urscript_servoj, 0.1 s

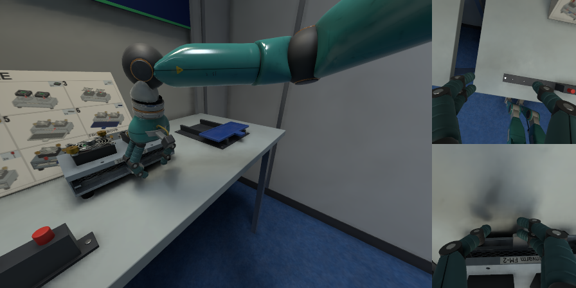R joints 72 48 -62 96 -117 80 141, 532 -142 37, 23 4 -97, -18 98 0, 44, tips 0 -31 146, 12 30 147, -12 30 147. L joints 64 101 -45 137 -93 79 -15, 372 335 196, 28 7 -96, 30 -96 1, 98, tips 0 58 146, 12 -57 147, -12 -57 146. Torso joints 468. Base. Head -40 25. Camera 177 -60 250, 69 -59 -42, -65 -76 0
servoj([1.2565, 0.8367, -1.0899, 1.6766, -2.0388, 1.3891, 2.4655]) # right
rq_move(167) # right
set_thumb([0.000, -0.031, 0.146]) # right
set_index([0.012, 0.030, 0.147]) # right
set_middle([-0.012, 0.030, 0.147]) # right
servoj([1.1131, 1.7653, -0.7797, 2.3871, -1.6281, 1.3744, -0.2635]) # left
rq_move(57) # left
set_thumb([0.000, 0.058, 0.146]) # left
set_index([0.012, -0.057, 0.147]) # left
set_middle([-0.012, -0.057, 0.146]) # left
set_torso([0.468])
set_base([0.000, 0.000, 0.0000])
set_head([-0.7042, 0.4361])

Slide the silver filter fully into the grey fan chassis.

servoj([1.2434, 0.8699, -1.0816, 1.7381, -2.0386, 1.4007, 2.4916]) # right
rq_move(158) # right
set_thumb([0.000, -0.033, 0.146]) # right
set_index([0.012, 0.031, 0.147]) # right
set_middle([-0.012, 0.033, 0.147]) # right
servoj([1.1134, 1.7658, -0.7795, 2.3885, -1.6279, 1.3746, -0.2623]) # left
rq_move(55) # left
set_thumb([0.000, 0.059, 0.145]) # left
set_index([0.012, -0.058, 0.146]) # left
set_middle([-0.012, -0.058, 0.146]) # left
set_base([0.000, 0.000, 0.0001])
